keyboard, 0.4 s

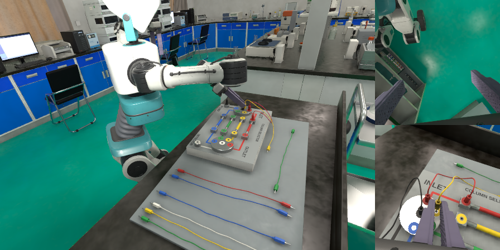R 230 448 881, 71 69 -16, -23 0 -97, 11. L -208 252 1318, 0 100 0, -41 0 91, 128. Base. Camera 558, -4 52 85, 100 8 0

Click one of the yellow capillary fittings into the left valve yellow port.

R> f10 s1 x11
